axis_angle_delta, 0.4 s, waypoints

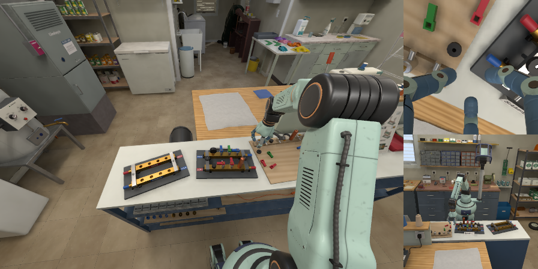R 507 -177 119, 0 -1 -100, -4 100 -1, 39, tips 0 -28 146, 24 13 147, -24 14 147. Base. Head -6 47. Camera 51 202 715, 68 -7 -73, -11 -99 0

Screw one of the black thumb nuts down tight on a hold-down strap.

position: 0.3 -3.5 -5.4; rotation: -0.14 0.01 -0.99 0.8; gripper: 3.9; thumb: 0.0 0.0 0.0; index: 0.0 0.0 0.0; middle: 0.0 0.0 0.0
base: 0.0 0.0 0.0
head: -0.1 0.0
